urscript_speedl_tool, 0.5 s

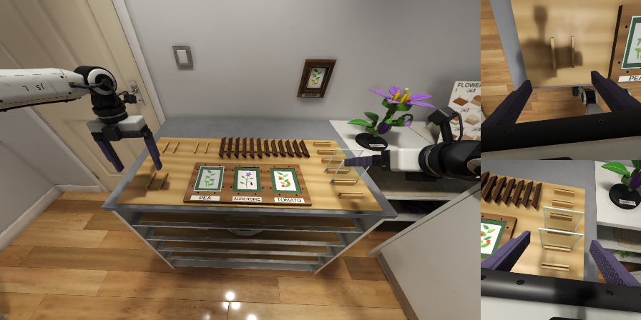R 395 341 352, 2 72 69, 100 0 -3, 116. L -335 378 374, 1 99 -10, 100 0 6, 115. Base. Head 3 43. Camera 502, 0 68 73, 100 0 0

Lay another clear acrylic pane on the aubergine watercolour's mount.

speedl(in_tool([-0.019, -0.002, 0.065, 0.00, 0.00, 0.00]), a=5) # right
rq_move(36) # right
speedl(in_tool([0.000, 0.000, 0.000, 0.00, 0.00, 0.00]), a=5) # left
rq_move(26) # left
set_base([0.000, 0.000, 0.000])
set_head([0.00, 0.00])
